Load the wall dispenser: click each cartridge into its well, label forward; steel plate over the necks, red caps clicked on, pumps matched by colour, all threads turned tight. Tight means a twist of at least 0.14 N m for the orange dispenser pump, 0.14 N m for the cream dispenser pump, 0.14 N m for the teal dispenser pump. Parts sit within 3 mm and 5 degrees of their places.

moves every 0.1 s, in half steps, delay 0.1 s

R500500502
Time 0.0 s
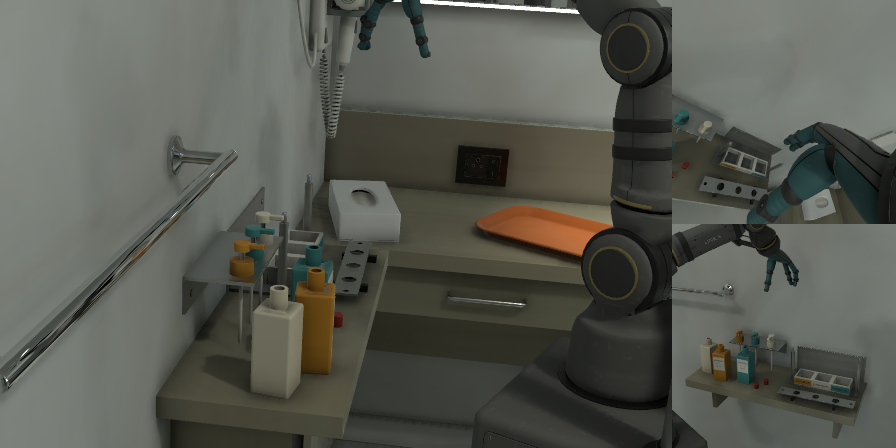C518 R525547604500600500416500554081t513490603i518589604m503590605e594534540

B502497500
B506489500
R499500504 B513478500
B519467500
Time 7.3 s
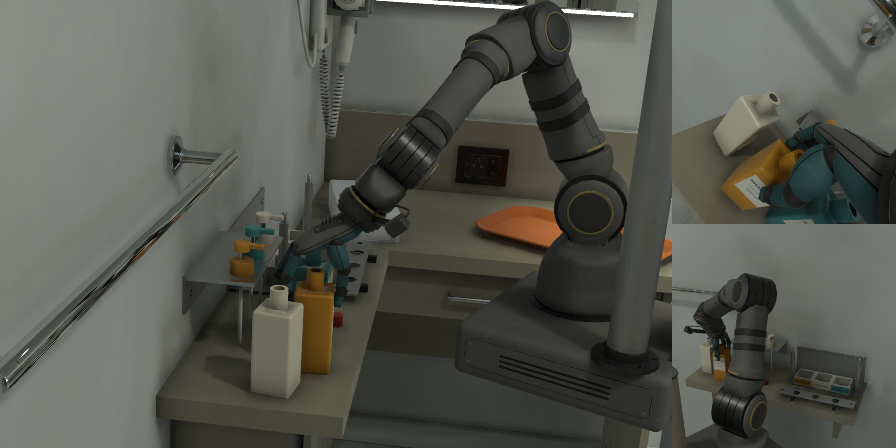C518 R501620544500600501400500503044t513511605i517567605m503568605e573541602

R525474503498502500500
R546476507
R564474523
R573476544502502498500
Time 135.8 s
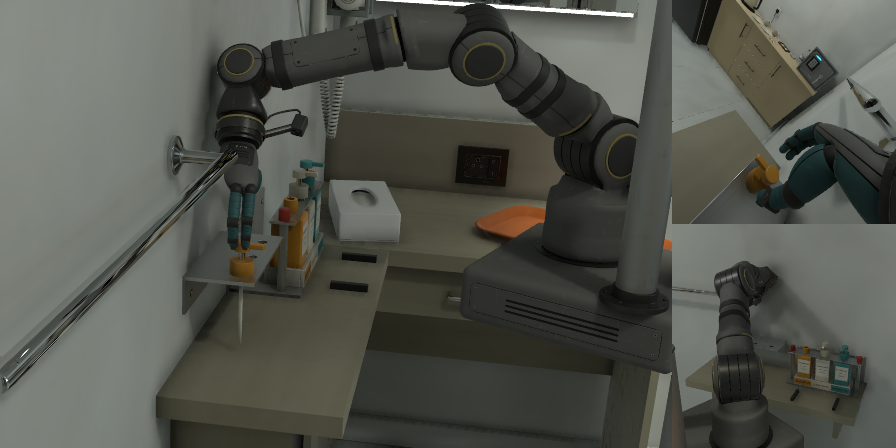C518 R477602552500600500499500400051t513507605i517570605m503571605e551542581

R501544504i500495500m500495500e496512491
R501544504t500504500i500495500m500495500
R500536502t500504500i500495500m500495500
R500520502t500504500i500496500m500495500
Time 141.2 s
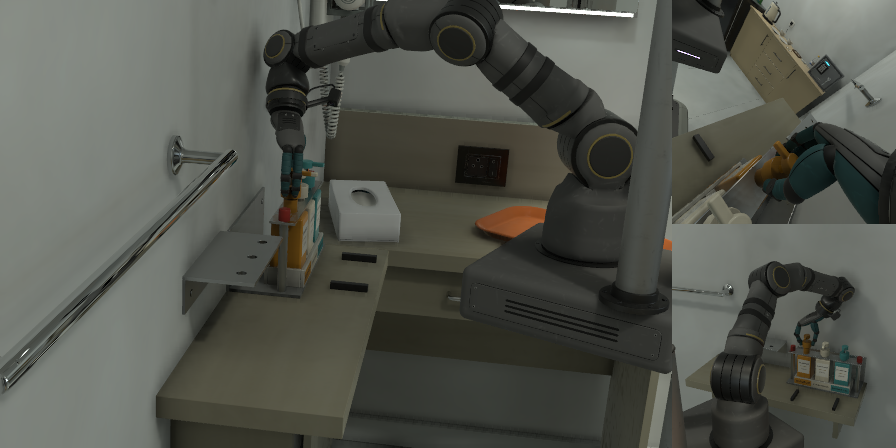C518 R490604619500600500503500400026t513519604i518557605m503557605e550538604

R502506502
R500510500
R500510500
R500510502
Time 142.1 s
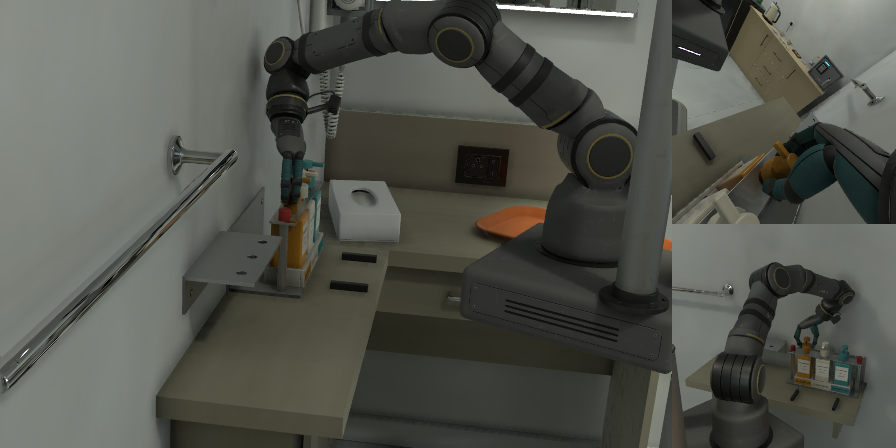C518 R490607619500600500503500400026t513519604i518557605m503557605e549539604

R500504500500546500500
R500500500500588502500t502512497i499492498e545448472
R500500500500618502500i499493499m501496499
R500500500500630500500t502513497i499493498
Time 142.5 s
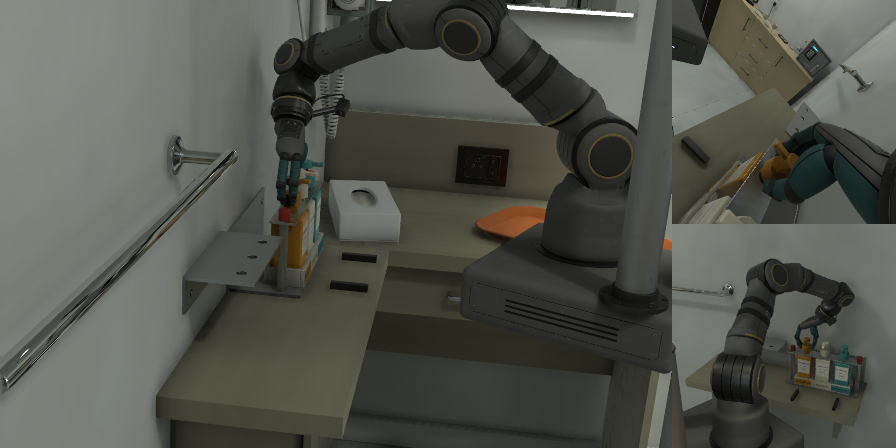C518 R490607619500600500479500402026t512519604i518557605m503556605e553535602

R500500500500632500500t502514497i499492498e581436457
R500500500500632500500t502516496i500491497m500495498
R500500502500632500500t502517496i500490497
R500502502500632500500e563474448
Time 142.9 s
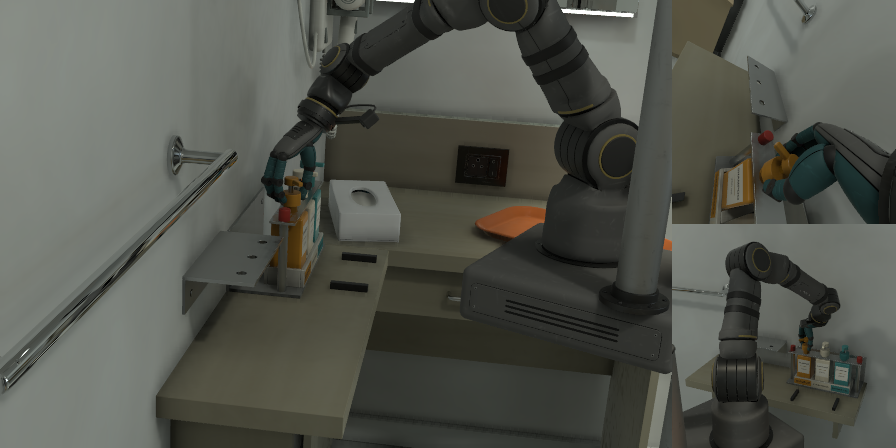C518 R490607618500600500415500447025t512519604i517557605m504556605e566523595

R500504502502630500500
R500504502502628500500
R498502502502624502500
R496498503502622502500e469652302
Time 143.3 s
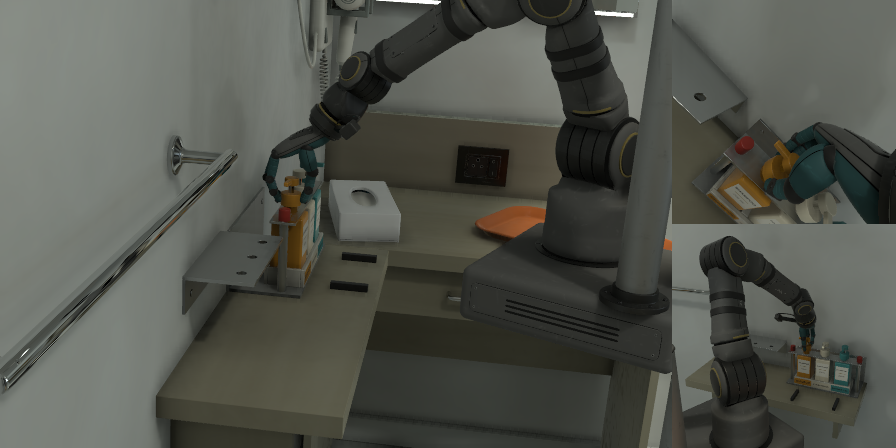C518 R490608619501600499403501525025t512520604i518558605m503557605e574522582

R496498501504624501500
R496498501504628499500
R498500502504632499500
R501500504504632497500
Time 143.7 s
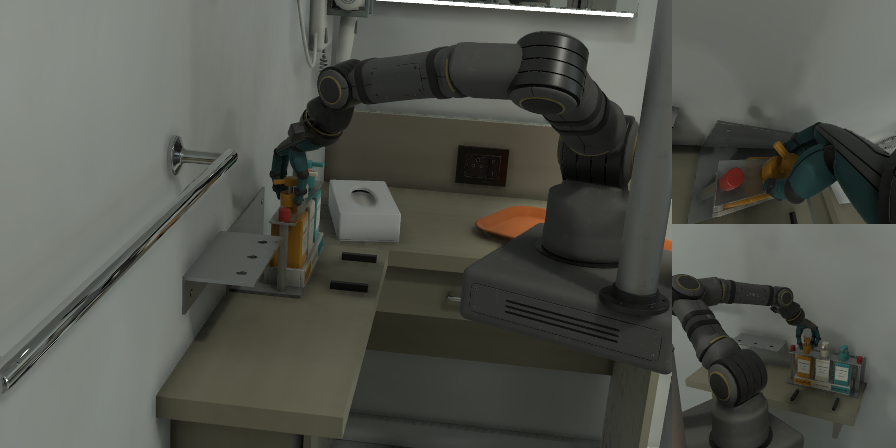C518 R489608619500600499447501585025t512520604i518557605m503557605e568550552

R501500504504602497500
R503500504504558497500t504515496m501493498
hold
hold
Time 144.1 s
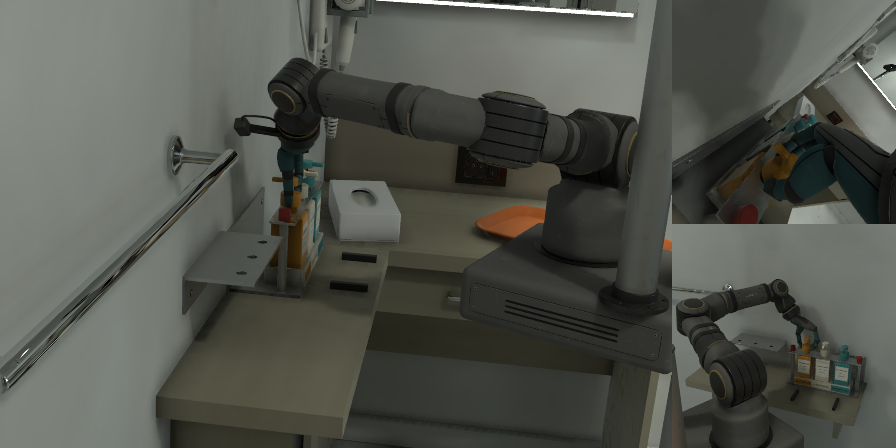C518 R489608619499600500509500600025t512519604i518557605m503557605e558564554

hold
R498500500500492498500t502515496m500495498e502504498
R498500500500480500500t501507499i499496499m500498499e509498492
R496500501498458500500t500499500i500501500m500501500
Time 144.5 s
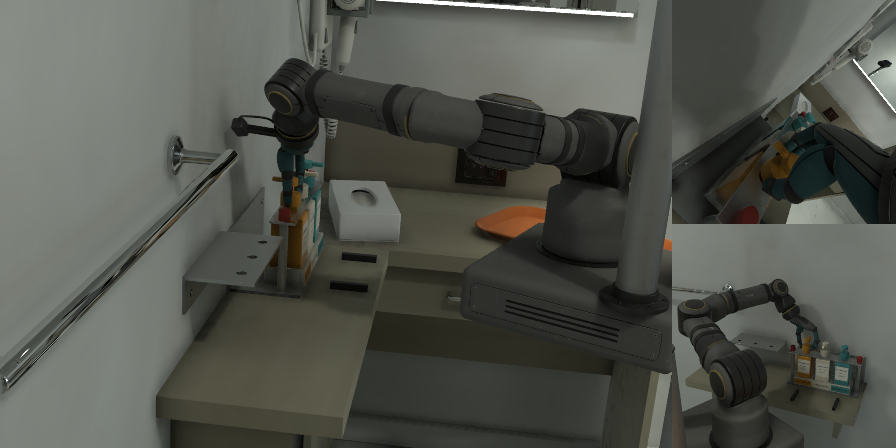C518 R489608619500600501510499600025t514519604i518557605m504556605e558565554

R494500499498436500500
R492500500500406500500t500498500i501501500m500502500e547436488
R492500502500384500500t500498500i500502500m500502500e551398510
R496498503500374500500t500496500i500504500m500503500e550354553
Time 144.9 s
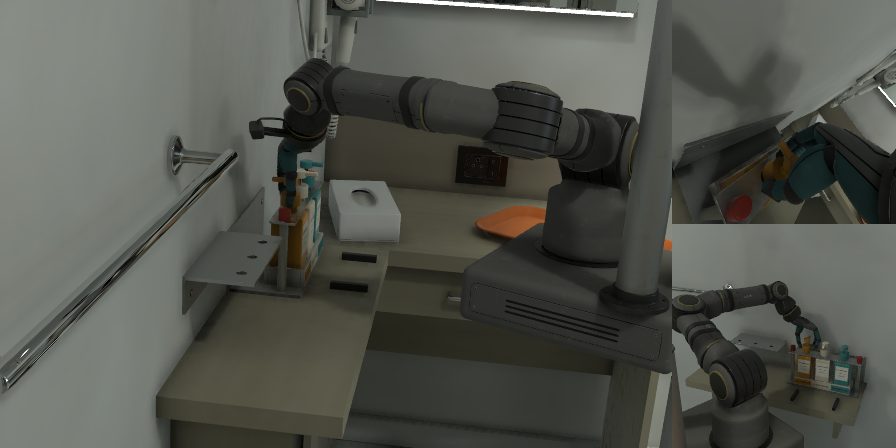C518 R488608619500600500474500597029t514518604i518559605m504559606e563559551

R499500504500372500500t500491500i500510501m500511500
R501504504500370500500t499490500i500510501
R500502502500370502500t499493500i500507500e530364700
R500492502501368504500t499497500
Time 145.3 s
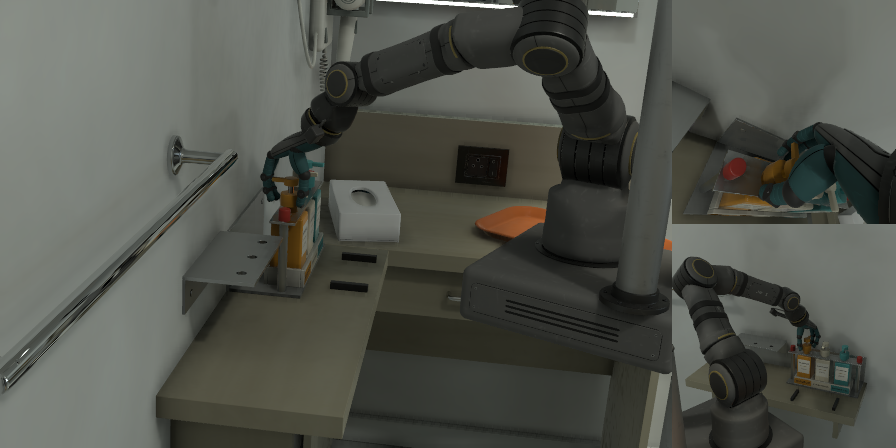C518 R488609619502600499414502550045t513510605i518567606m503568606e571531568

R498486502501366504500
R498488502499364504500t500501500i500501500e455510577
R500494502498362502500e429536552
R505498503498362500500
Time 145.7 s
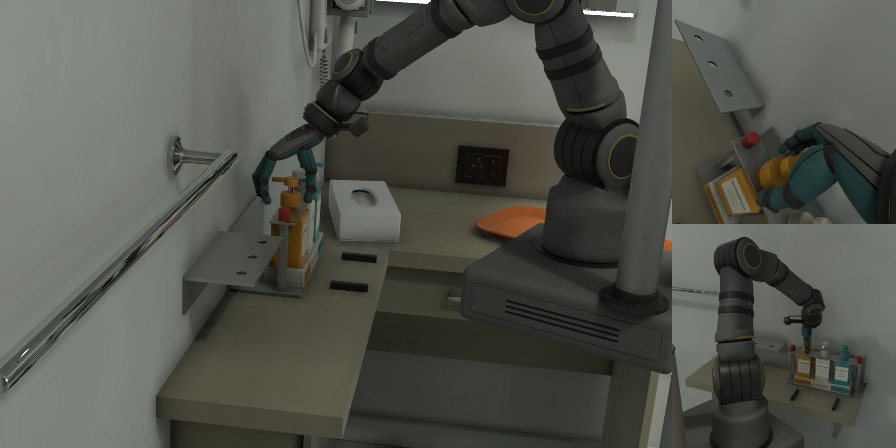C518 R488608619501600501404501472050t513507605i518570605m504570606e570522593

R509500504498362500500
R513502503498364498500
R513502503498368498500e427574540
R511502504498402498500
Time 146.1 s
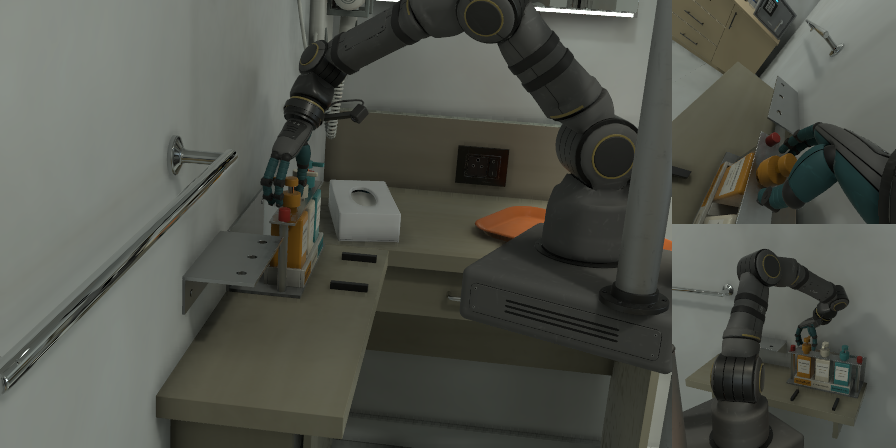C518 R489607618499600501458500409050t513508605i518571605m504570606e556531601

hold
R505500503500484498500
hold
hold
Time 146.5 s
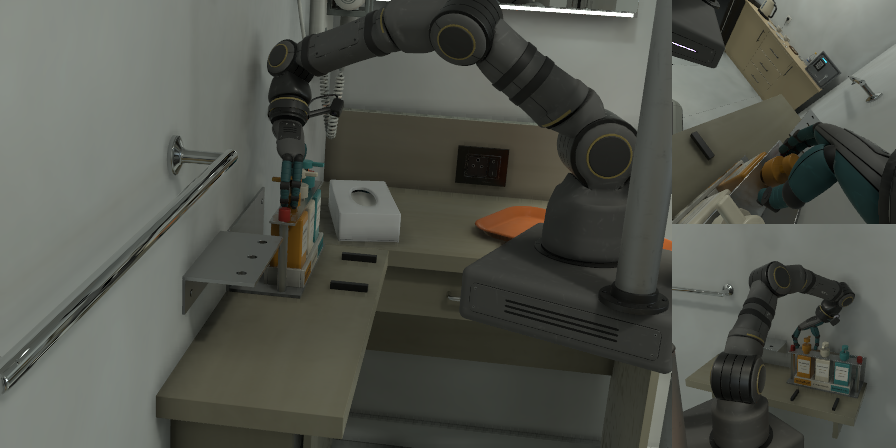C518 R490608619499600499500499400050t513508605i518571605m504570606e550538604

R500500502500500500500t500502500i500498500m500498500
Rt500505500i500495500m500495500
Rm500495500
Rt500505500i500495500m500495500
Rt500504500i500495500m500494500
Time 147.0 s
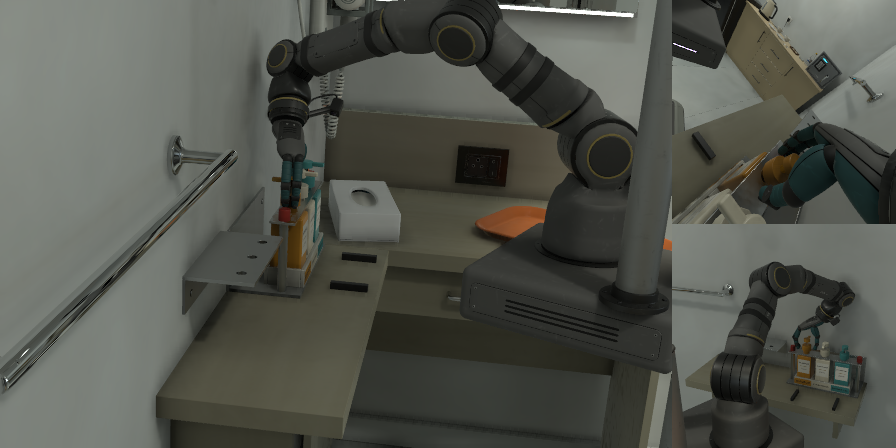C518 R490608619500600500500500400043t513512605i518567605m504567606e550539605

Rt500504500i500495500m500494500
Rt500504500i500495500m500494500
Rt500504500i500495500m500494500
Rt500504500i500495500m500494500
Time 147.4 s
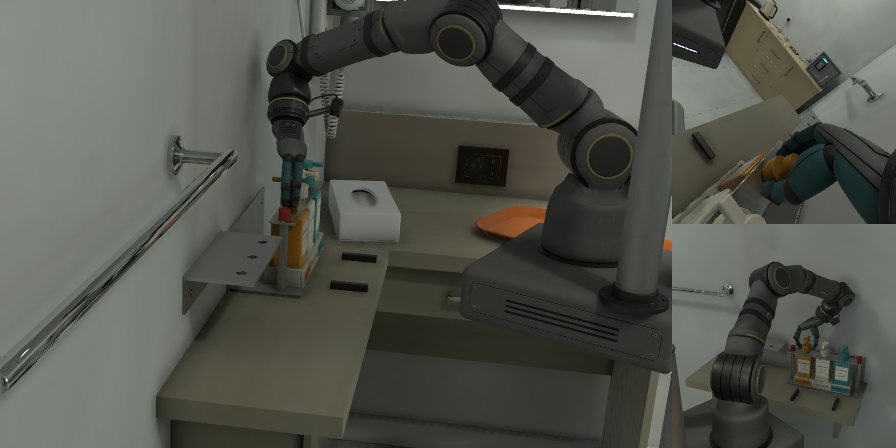C518 R490608619500600500500500400032t513516605i518561605m504560606e550539605

Rt500505500i500494500m500499500
Rt500503499i500498499m500498499
Rt500509498i499495498m500496498
R500500502500504500500t501512497i499493498m500494498
R500498500500536500500
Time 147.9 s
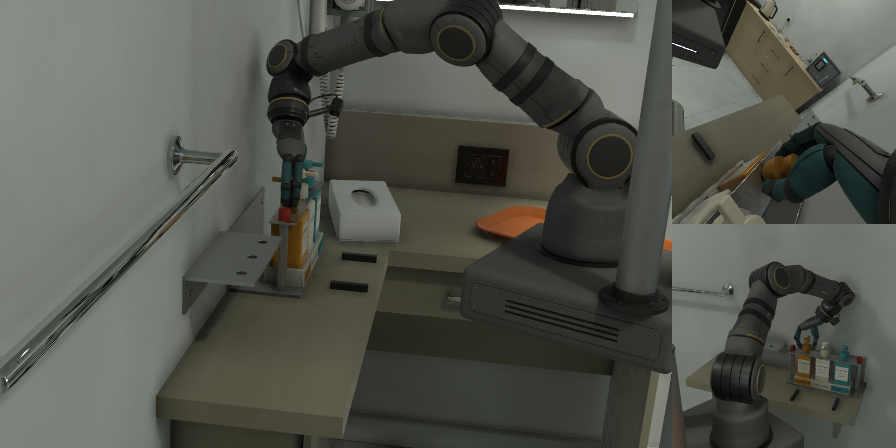C518 R490608619500600500500500400027t513518605i518558605m503558606e550539604

R500498500500580500500i500492498
R500498500500614500500e562434465
R500498500500628500500
R498498500500630500500t500513497i499492498m500494498
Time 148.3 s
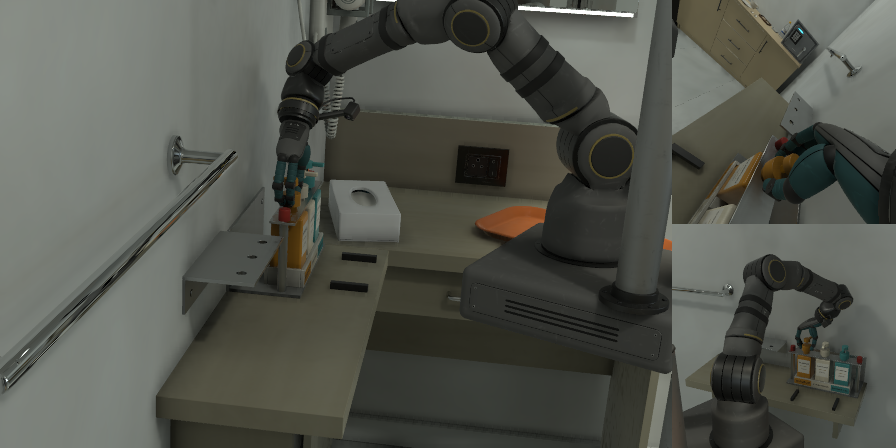C518 R490608618500600500462500408026t513519604i518557605m503557606e555532601

R498498500500630502500t501515497i499491498
R498498502500630502500t501517496i499490498m500493498e579456459
R500500502502632500500
R501502504502630498500e540496420
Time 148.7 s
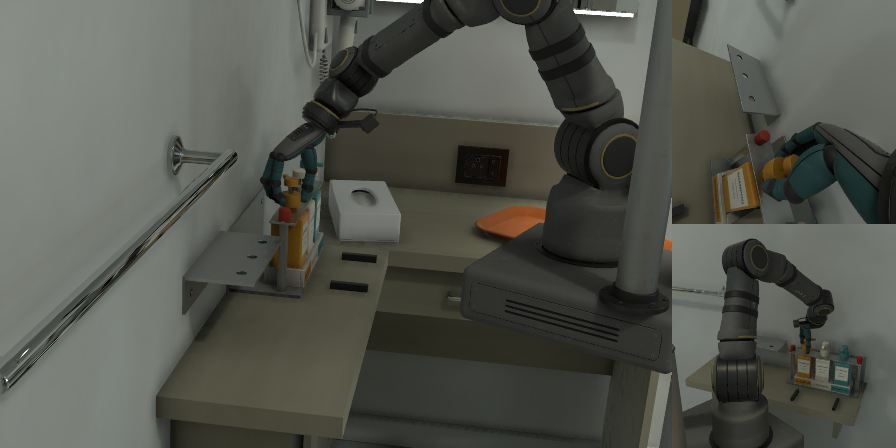C518 R490608618500600500407500463025t513519604i518557605m503557606e570521595

R499504504502628500500
R497502505502624502500
R497498505504622501500
R497496505504622501500
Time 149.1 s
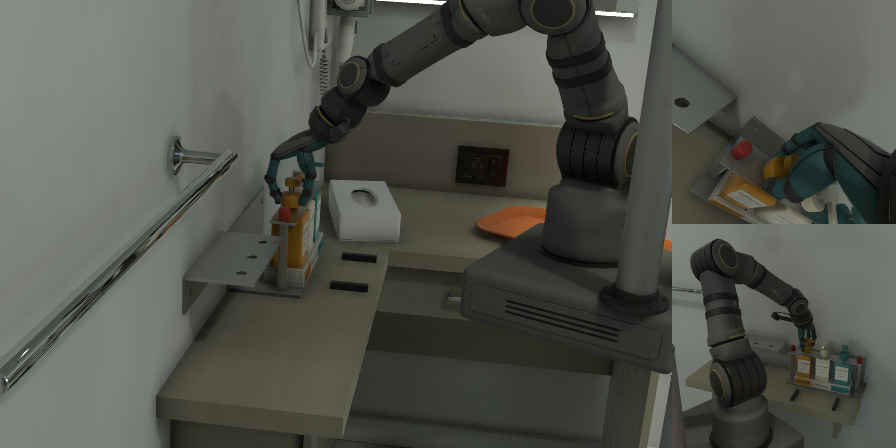C518 R489608618501600499409501541025t513520604i518557606m503557606e574525575

R499498504504626499500e453684381
R499498504502630500500t500513497i499492498m501493498
R501500504502632500500t500511497m501494498
R501500504502608500500t501513496m501493497
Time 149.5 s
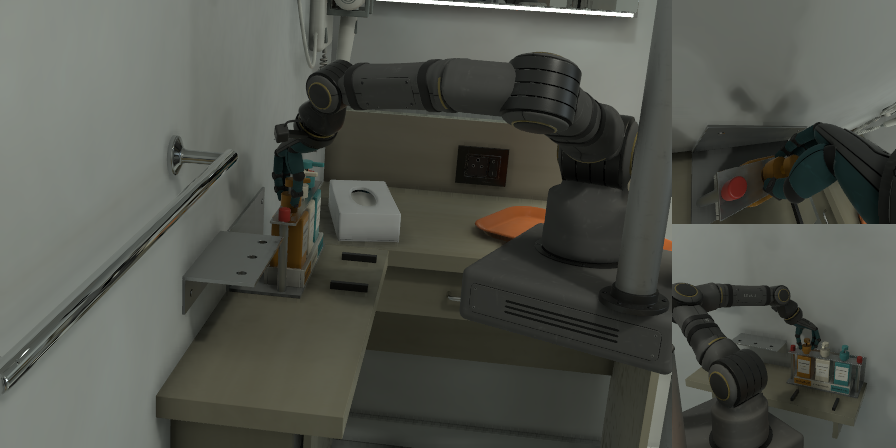C518 R489608619500600499462501593025t513520604i518557606m503558606e566555551

R503500504502566500500t502515496i500490497m500492497
Rm500492497
R502498502500506500500t502511498i500493498m500494498
hold
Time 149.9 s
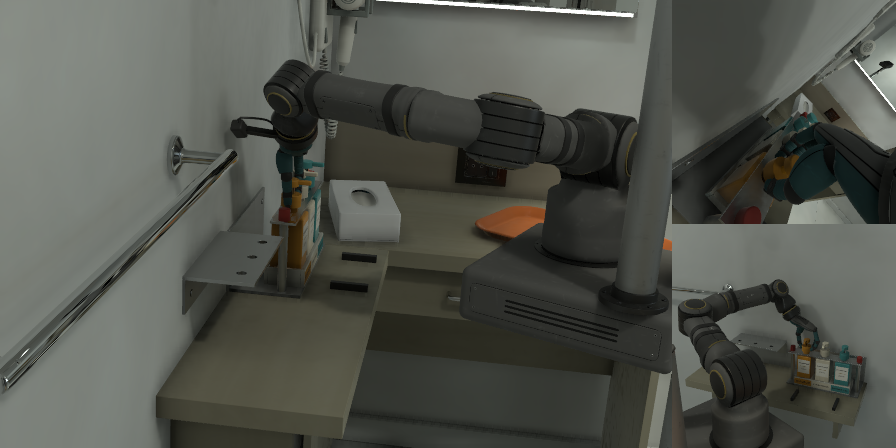C518 R489608619500600501510499599025t512520604i518556605m503557606e558564554

Rt502513497i499492498m501493498
R502498500500496500500t501507499i499496499m500497499
R502498500500488500500t500501500i500499500m499500500e507502492
R502498500500470500500t500499500i500501500m500501500
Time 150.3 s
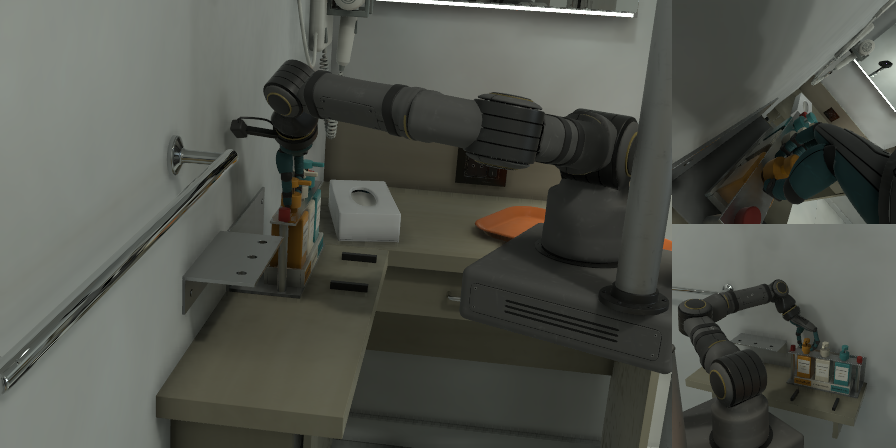C518 R489608619500600501509499600026t513519604i518557605m503558606e558564554

R504498499500448500500t500498500i500501500m500501500
R506498499498422500500t499498500i500502500m500502500
R508498498498394500500t499497500i500502500m500503500
R508500498500380500500t500492500i500509499m500510499e565368527
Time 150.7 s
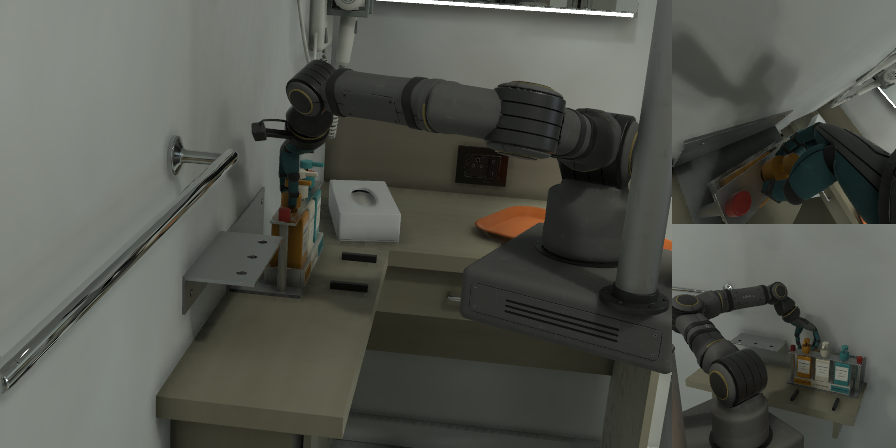C518 R490608619500600500474500597031t512517605i518560606m503560606e563560551

R510502498502378500500t500491500i500513499m501512499e557342576
R508504500502382500500i499513499m500509499e546334633
R507504503500382500500i499505500m500503500e537344688
R502500502500382500500i500499500
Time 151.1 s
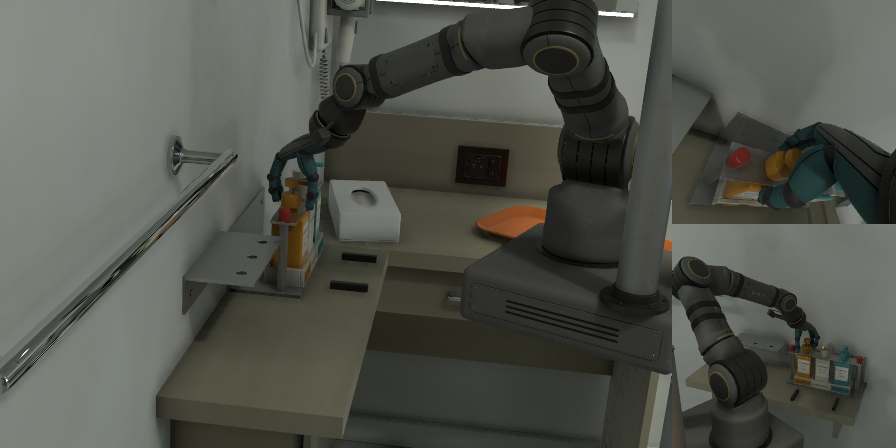C518 R491609618501600500416501554051t512509605i518573605m503571605e573534562

R500490502500376502500
R498486500499368504500e480482608
R498488502499362504500e448516562
R498494502498360502500e423538541
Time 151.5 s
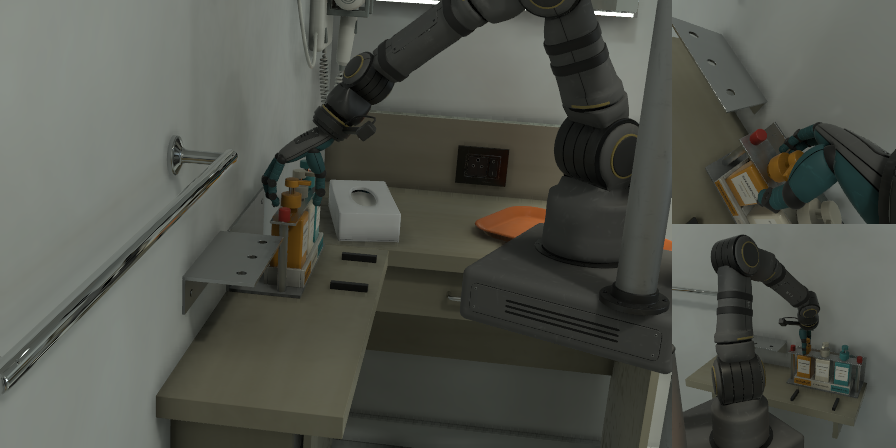C518 R492609618501600501402501480051t512508605i518571605m503571605e575519592

R499498504498362500500
R499500506498362498500
R497502507498362498500e405580542
R496502509498364498500
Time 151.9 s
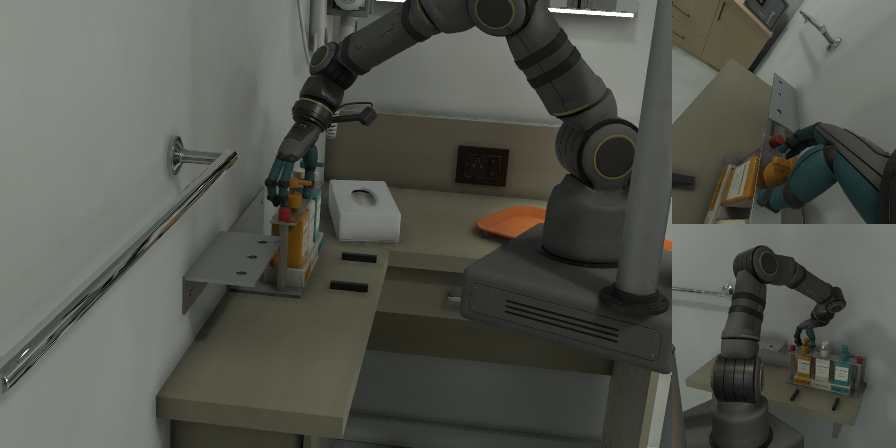C518 R491608618499600501451500413051t512508605i518571605m503571605e561527599

R497502507498400498500
R499502506498448498500
hold
hold
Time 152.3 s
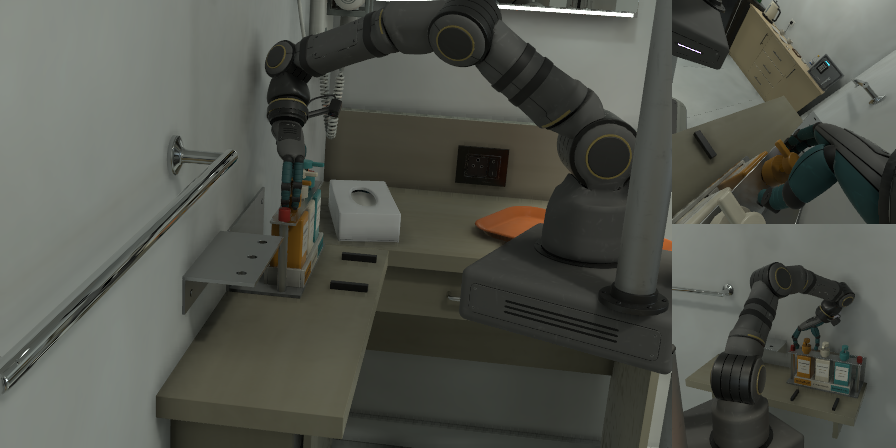C518 R490608619500600499503499400051t512508605i518571605m503571605e550539605

hold
Rt500502500i500498500m500498500
Rt500505500i500494500m500495500
R500498500
Rt500505500i500495500m500495500
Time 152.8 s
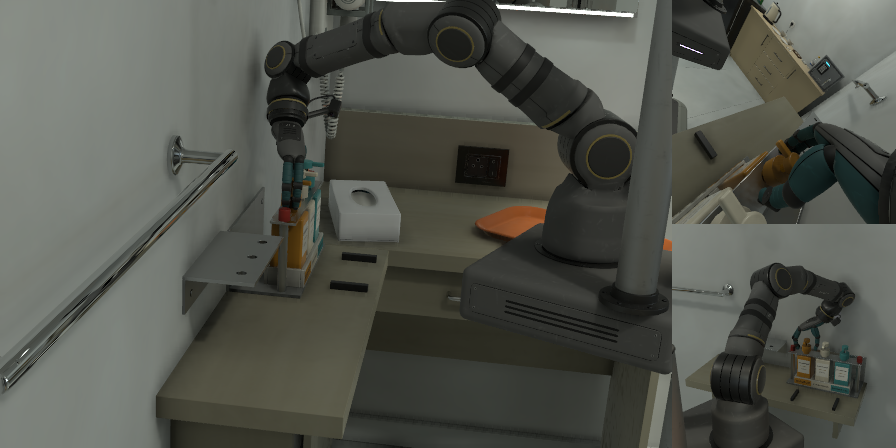C518 R490608619500600499503499400045t512510605i518567605m503568605e549539605

Rt500504500i500495500m500495500
Rt500504500i500495500m500495500
Rt500504500i500496500m500495500
Rt500504500i500496500m500495500
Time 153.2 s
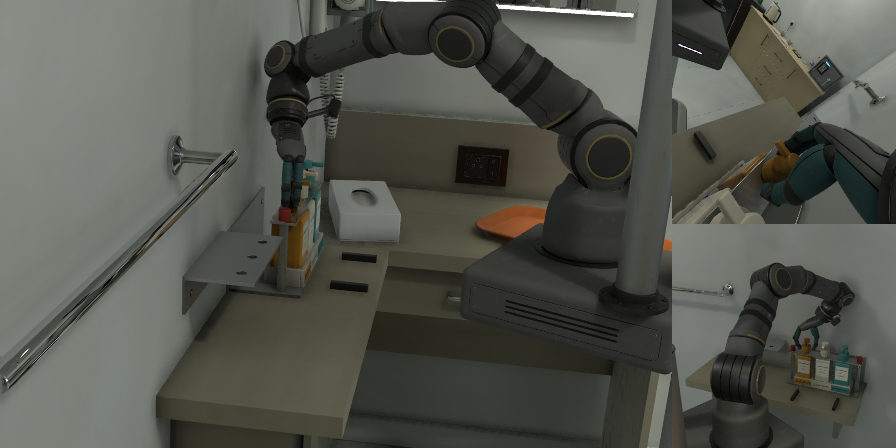C518 R490608619500600499503499400034t512515605i518561605m503562605e549539605

Rt500504500i500496500m500495500
Rt500505500i500496500m500495500
Rt500501500i500501500m500494500
Rt500503499i500499500m500499499
Rt501510498i499495499m500498499
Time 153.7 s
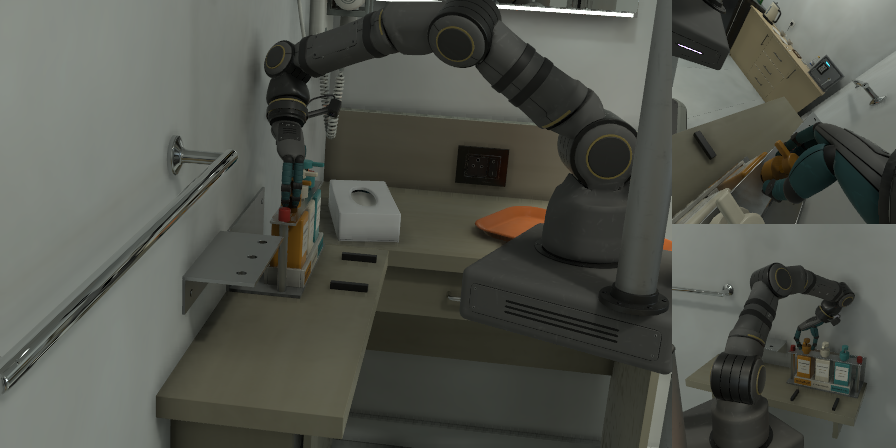C518 R490608619500600499503499400028t512517605i518559605m503556606e549539605

Rt501513497i499493498m501497498
R500498502500502500500t501510498i499495499
R500498502500536500500t501511498i500494499
R500498500500580500500m500496499
R500498500500616500500i500493498m500495498e562432463
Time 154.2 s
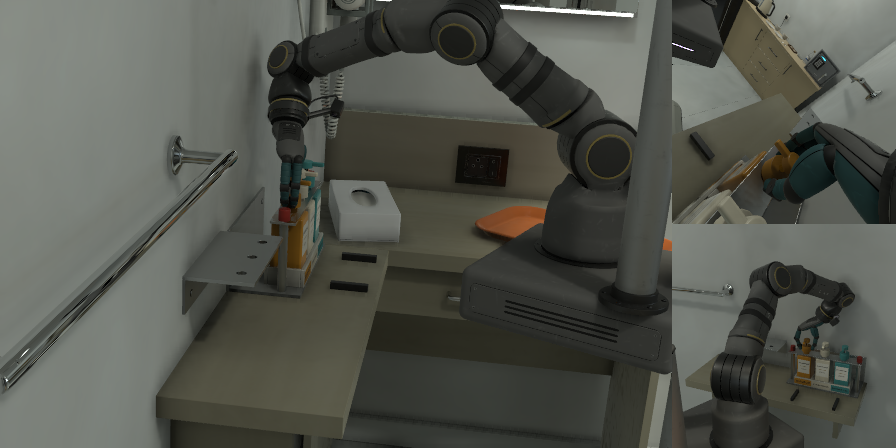C518 R490608619500600500492500400026t513519604i518558605m504557605e550538605

R500498498500630500500t501511497
R500500500500632500500t501513497i499492498
R500498500500632500500t502516496i499492498m500495498
R500498500500632500500e579454457
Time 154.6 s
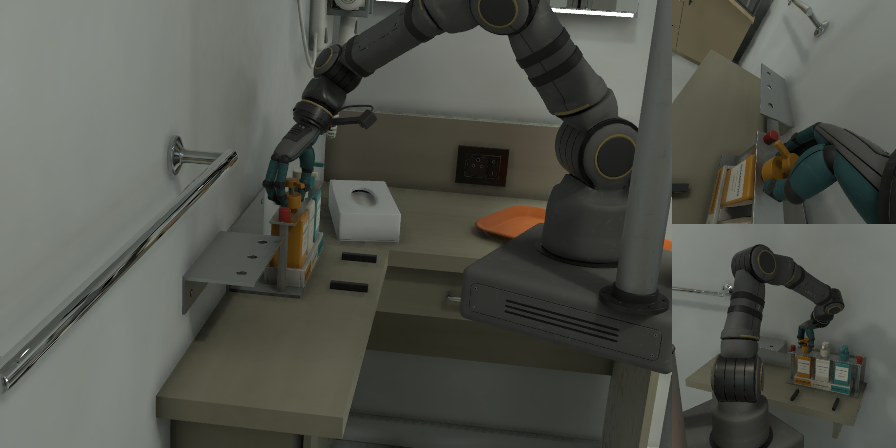C518 R490608618500600500423500436025t512519604i518557605m504557605e562526598

R500500500502632500500
R500502502502628500500i500491498
R500504502502624500500e514526381
R498502502502622502500
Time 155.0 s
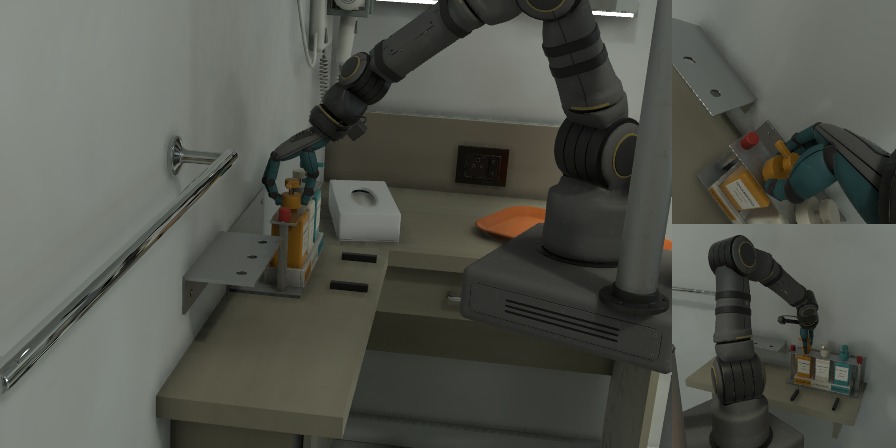C518 R490609619501600499401501511025t512520604i518558605m503557605e574520590

R496496501504620501500
R494494499504622501500
R494496501504626501500
R496498501504630499500
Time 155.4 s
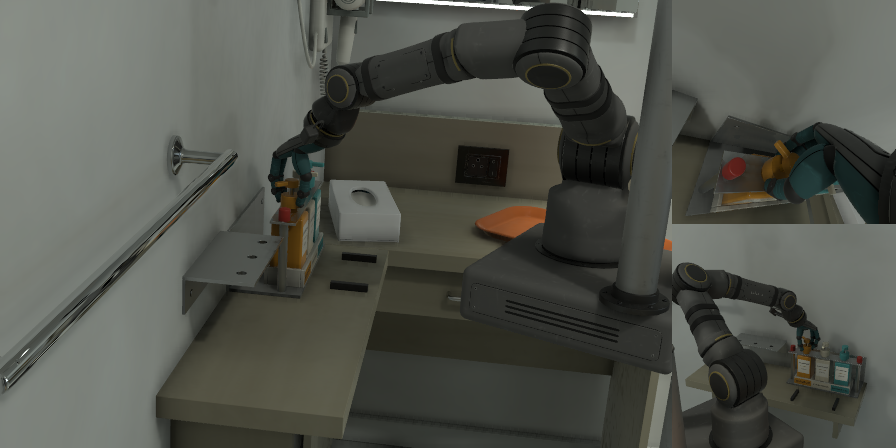C518 R489609619500600499435501576025t512520604i518558605m503557605e571538559

R498498502504632499500e430636486
R501500504504614497500
R501500504504572497500
Rt505515496m500493498
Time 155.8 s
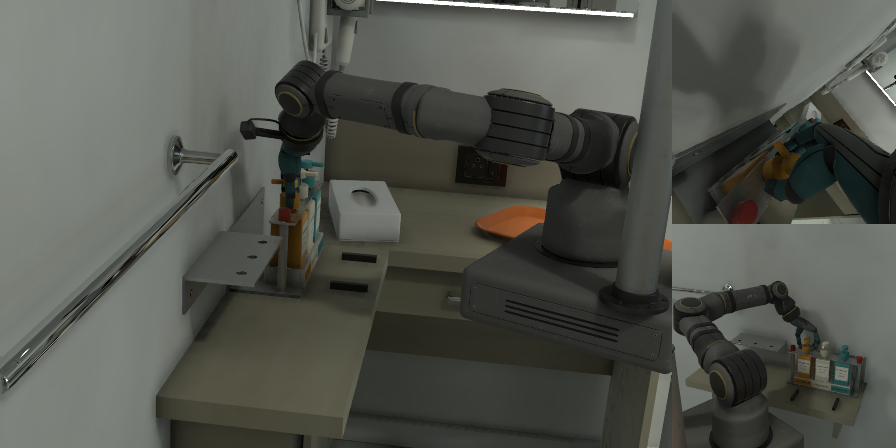C518 R489609619499600500503500600025t511520604i518558605m503558605e560563552

R502498502
hold
hold
R500498502500492498500t501508498i499494499m500497499
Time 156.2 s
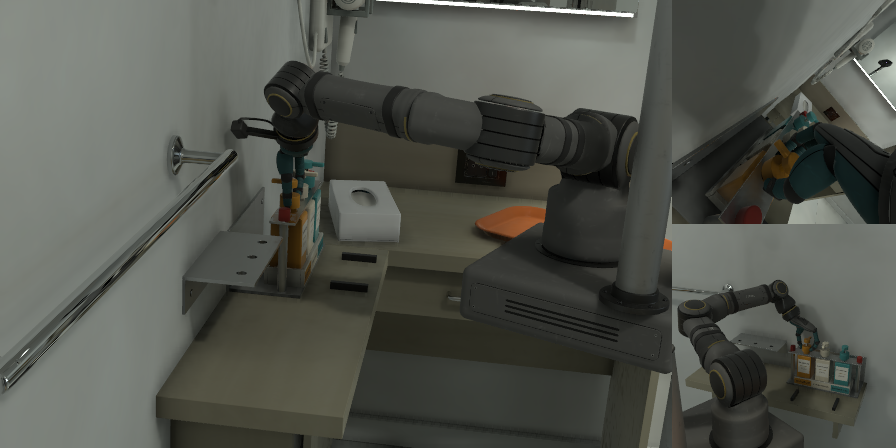C518 R489609619500600501510499599025t513520604i518558605m503557605e558565554

R500498502500480500500t500501500i500499500m500499500
R498498502500460500500t499499500i500501500m500501500
R494498501500436500500t499499500i500502500m500502500e535466482
R492498502498406500500t499498500i500502500m500503500
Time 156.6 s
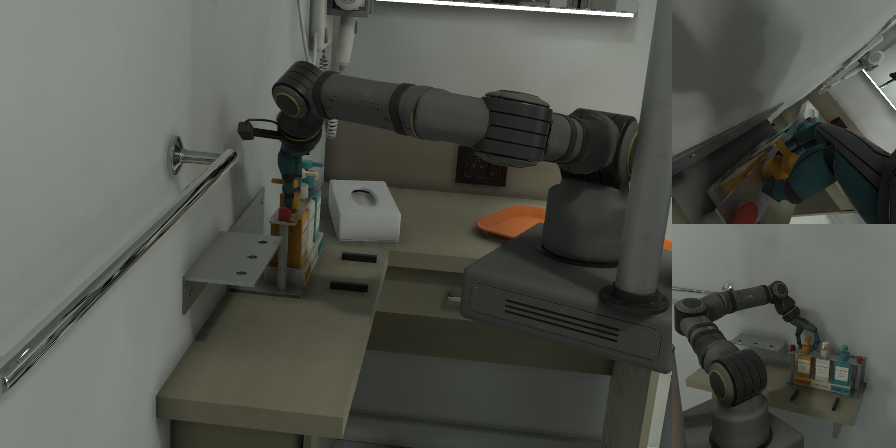C518 R489609619500600501495499600028t513518605i518559606m503558606e560563553

R492498502498382500500t500498500i500503500m500503500
R496500503500372500500t500493500i500507500m500508500e551348559
R501502504502372500500t500489500i500510500m500511500
R503506505502376500500t500490500
